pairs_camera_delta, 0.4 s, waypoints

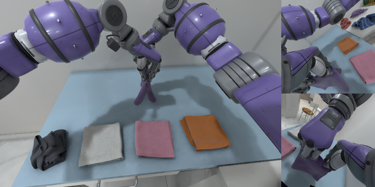R 14 -117 497, 1 69 72, -99 12 -11, 1, tips 16 37 125, 22 53 126, 4 53 126, -13 47 122. L 29 -58 439, 0 70 72, -99 11 -11, 2, tips 14 -34 125, 22 -50 126, 5 -52 126, -13 -48 122. Base. Head -6 46. Camera 1277, 0 -70 -72

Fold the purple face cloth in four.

R: position x=+19 y=+19 z=+7 rotation rx=-0.2 ry=-1.3 rz=-1.9 grip=-1 thumb thumb_x=+3 thumb_y=+35 thumb_z=-17 index index_x=-2 index_y=-21 index_z=-10 middle middle_x=+1 middle_y=-11 middle_z=-6 ring ring_x=+0 ring_y=+0 ring_z=+0 | L: position x=+21 y=+19 z=+7 rotation rx=+0.1 ry=-0.9 rz=-1.5 grip=-2 thumb thumb_x=+5 thumb_y=-37 thumb_z=-17 index index_x=-3 index_y=+20 index_z=-10 middle middle_x=+0 middle_y=+11 middle_z=-6 ring ring_x=+0 ring_y=+1 ring_z=+0 | base forward=+0 left=+0 turn_left=+0.0 | head pan=-0.1 tilt=+0.0
